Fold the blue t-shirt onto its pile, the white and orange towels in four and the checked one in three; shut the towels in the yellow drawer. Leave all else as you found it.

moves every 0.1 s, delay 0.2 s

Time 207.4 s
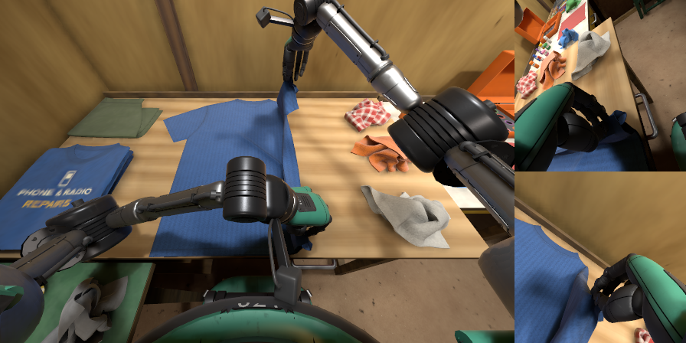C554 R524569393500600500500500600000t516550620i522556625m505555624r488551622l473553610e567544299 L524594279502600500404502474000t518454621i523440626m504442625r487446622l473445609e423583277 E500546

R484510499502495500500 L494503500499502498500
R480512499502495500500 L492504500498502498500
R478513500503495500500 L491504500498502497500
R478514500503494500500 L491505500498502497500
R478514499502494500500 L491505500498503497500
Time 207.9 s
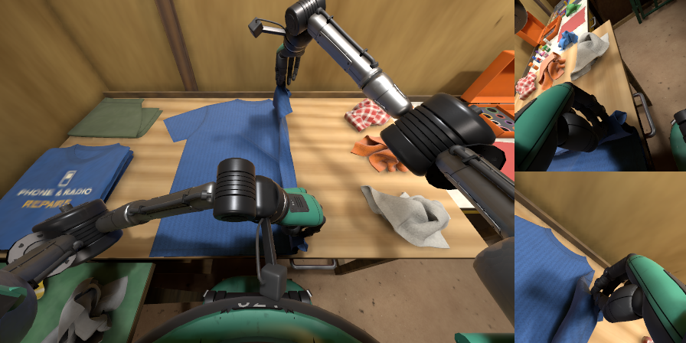C554 R517573393500600502494498600000t516550620i522557625m505555624r488551622l473553610e565547299 L521596279505600499403504476000t518454621i523440626m504442625r487446622l473445609e418583274 E500546

R478513499502494501500 L492505500498503497500
R478514500503494501500t503520489 L492505500498502497500
R478515500503494501500 L492505500498502498500
R479514500502494500500 L492505500499502498500
R480515499502494500500i497481492m500492497r500499500l500499500 L492506500499503497500
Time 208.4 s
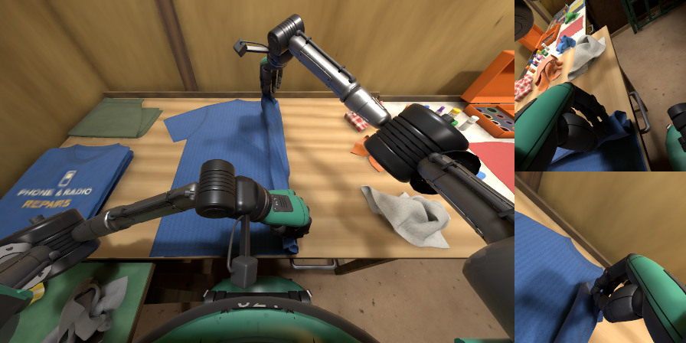C554 R505581393499600507483493598000t516550620i522557625m505555624r488551622l473553610e560551298 L517598279510599495402509480000t518454621i523440626m504442625r487446622l473445609e410582269 E500546

R480516499503495501500 L492506500498503497500
R481517500503495501500 L493507500498502497500
R482518500503495501500t504521488 L494508500498502496500
R483519499502495501500i502480491m501491496 L494509500497503496500
R483520499502495501500 L494509500498503497500
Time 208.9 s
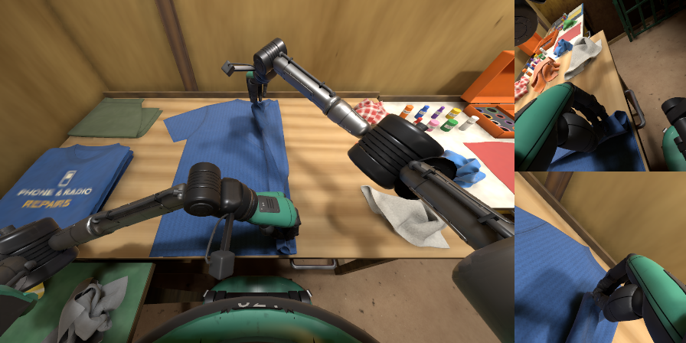C554 R494589393497599511473489596000t515550620i517557625m504555624r488550622l473553610e554554297 L513602279515599491402513484000t518454621i523440626m504442625r487447622l473445609e403581264 E500546

R483519500503495501500 L494509500498503497500
R483520499503495501500t503519489i495483492r500499500l500499500e491503499 L494509500498503497500
R484520499502495501500i494486494e490499499 L494509500498503496500
R484519500502495501500e488498499 L495508500498503496500
R485517500502496501500i500480491e487498499 L495508501498503497500
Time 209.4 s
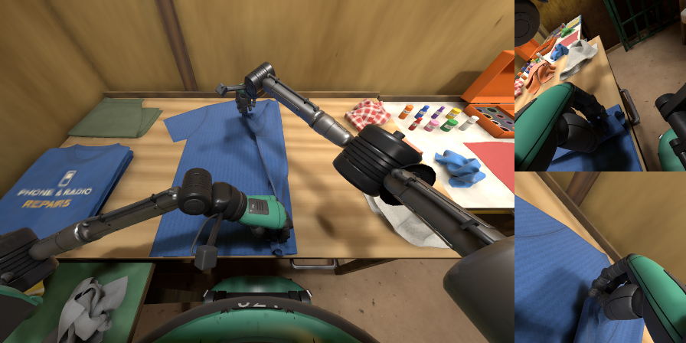C554 R485600393494599515465484592000t516554618i524552624m504554624r488550622l473552610e548557296 L510607279520597486402519489000t517454621i523440626m504442625r487447622l473445609e398580259 E500546

R486515500502497501500e488498499 L495507500498502497500
R490511500502497501500e490497499 L497505500
R494507500e493498499 L498503500499501499500
R498502500501499500500 L499501500
hold
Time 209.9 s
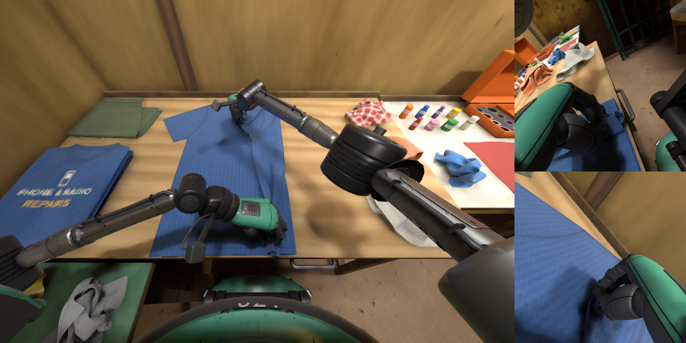C554 R477609393492598518458480589000t515554619i519557626m504553624r488549622l473551610e542556295 L508610279526595482403525492000t517454621i523440626m504442625r487447622l473445609e395579256 E500546

R500500500
hold
Rt504517490 Lt502477488
R499499500t503506496i501487494m501499498r499506501l499505500 L499500499t500487494i498513495m500504497r500496500l499496501
R498499500t501484504i501503499m500510501r500511500l497514501 L498500499t498508501i498498498m500494499r500489500l499488501
